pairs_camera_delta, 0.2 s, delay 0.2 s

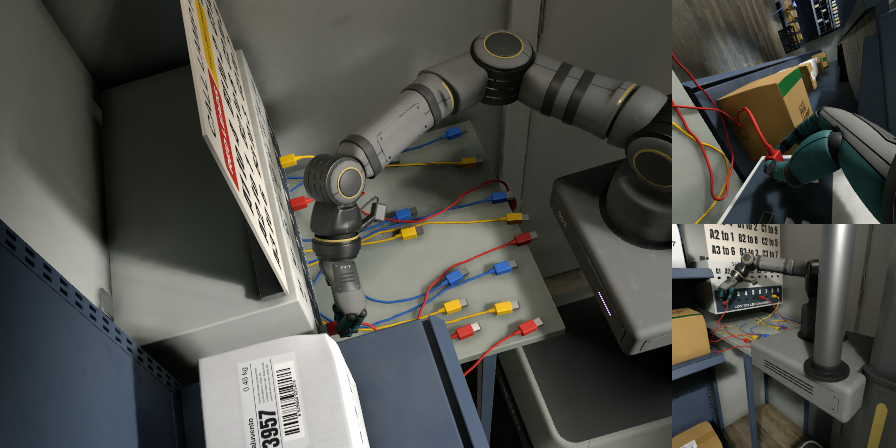R 7 143 974, -19 65 73, 31 75 -59, 4, tips 15 27 104, 13 50 105, 6 38 53. Base. Camera 1883, -17 -52 -84

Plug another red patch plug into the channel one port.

position x=-9 y=-3 z=+3 rotation rx=-0.1 ry=+0.0 rz=+0.2 grip=-4 thumb thumb_x=+3 thumb_y=+36 thumb_z=-21 index index_x=+8 index_y=-37 index_z=-25 middle middle_x=+0 middle_y=+0 middle_z=+1 | base forward=+0 left=+0 turn_left=+0.0
